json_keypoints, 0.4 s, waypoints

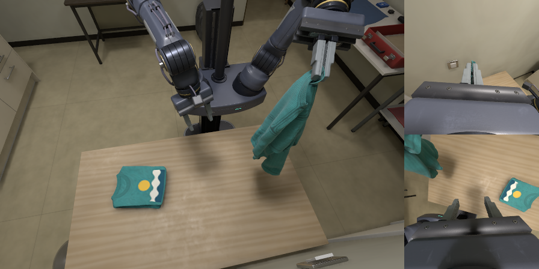R 434 -194 442, 22 21 -95, 29 -95 -14, 60. L 554 12 715, 85 -40 -35, -42 -91 0, 3. Base. Camera 803 -265 969, -51 11 -85, 19 98 1
{"right": {"points": [407.9, -219.5, 555.9, 422.4, -156.4, 447.2, 445.9, -232.3, 435.9]}, "left": {"points": [452.6, 60.1, 756.4, 549.5, 1.7, 714.8, 559.4, 22.9, 714.7]}, "base": [0.0, 0.0, 0.000]}

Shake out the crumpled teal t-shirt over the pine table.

{"right": {"points": [416.6, -233.7, 538.2, 435.7, -155.7, 440.5, 474.0, -224.6, 425.9]}, "left": {"points": [452.6, 60.3, 756.5, 549.1, 1.1, 714.9, 559.7, 23.7, 714.8]}}
